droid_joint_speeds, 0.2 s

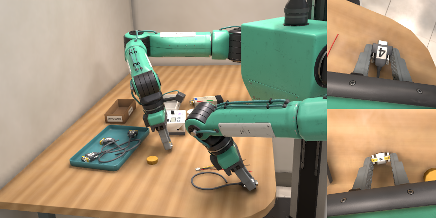R joints 95 35 -100 107 105 -79 -80, 502 -91 21, -21 13 -97, 51 86 0, 30. L joints 96 42 -106 111 111 -103 -141, 438 229 22, -47 26 -84, 49 87 0, 32. Torso joints 472. Base. Camera 1000 885 557, -42 -83 -36, -88 47 -7

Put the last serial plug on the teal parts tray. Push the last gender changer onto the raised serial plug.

[0.28, 0.02, 0.14, 0.04, 0.26, -0.22, 0.09, 0.82, 0.36, 0.23, 0.25, 0.29, 0.14, 0.00, 0.11, 1.00, -0.002, 0.000, 0.000, 0.00]
